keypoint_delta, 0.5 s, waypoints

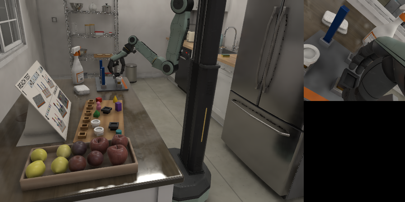R -246 454 1620, -4 100 0, -96 -4 -27, 46, tips 20 21 149, 31 86 150, 9 86 150, -14 52 68. Base. Camera 1462, 2 39 92, 100 -4 0

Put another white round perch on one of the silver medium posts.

R506433446524501511476498489t500489500i500515500m500515500r500497511 B500500500
